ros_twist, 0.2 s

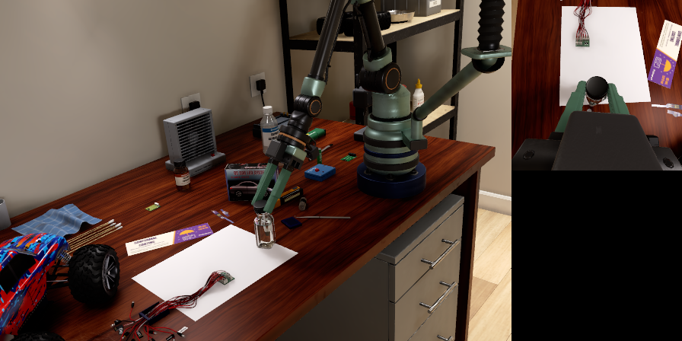R 340 244 100, 50 36 -79, 59 -81 1, 32. Camera 330 1214 579, 2 -92 -38, -99 2 -10

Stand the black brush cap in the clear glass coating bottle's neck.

twist: {linear: {x: 0.000, y: -0.002, z: -0.014}, angular: {x: 0.04, y: -0.04, z: 0.00}}
gripper: {position: 0.021}
